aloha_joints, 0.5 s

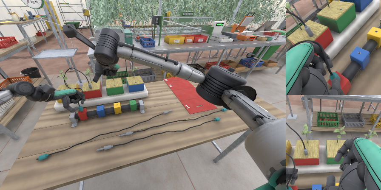R joints 86 24 -70 101 44 -85 103, 561 38 1110, 21 45 -87, 92 -40 1, 18, tips 17 24 106, 17 70 108, 6 44 74, -10 40 66, -21 39 59. L joints 74 53 -74 86 97 -49 0, 571 163 950, -14 -31 -94, -86 51 -4, 14, tips 18 -27 106, 17 -67 107, 6 -45 70, -10 -41 61, -22 -40 56. Torso joints 286. Base. Head -16 35. Camera 121 -24 1351, 74 -23 -64, -28 -96 2
[1.283, 0.921, -1.290, 1.509, 1.689, -0.849, 0.002, 0.15, 0.018, -0.027, 0.106, 0.017, -0.067, 0.107, 0.006, -0.045, 0.070, -0.010, -0.041, 0.061, -0.022, -0.040, 0.056, 1.507, 0.424, -1.227, 1.770, 0.763, -1.489, 1.805, 0.18, 0.017, 0.024, 0.106, 0.017, 0.070, 0.108, 0.006, 0.044, 0.074, -0.010, 0.040, 0.066, -0.021, 0.039, 0.059, 0.286, 0.000, 0.000, 0.000, -0.283, 0.612]

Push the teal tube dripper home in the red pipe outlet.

[1.406, 0.914, -1.428, 1.653, 1.297, -0.889, 0.263, 0.15, 0.018, -0.027, 0.106, 0.017, -0.067, 0.107, 0.006, -0.043, 0.074, -0.010, -0.042, 0.065, -0.021, -0.040, 0.059, 1.504, 0.424, -1.229, 1.770, 0.761, -1.487, 1.806, 0.19, 0.017, 0.025, 0.107, 0.016, 0.071, 0.108, 0.006, 0.044, 0.074, -0.010, 0.040, 0.066, -0.021, 0.039, 0.059, 0.287, 0.000, 0.000, 0.000, -0.283, 0.612]
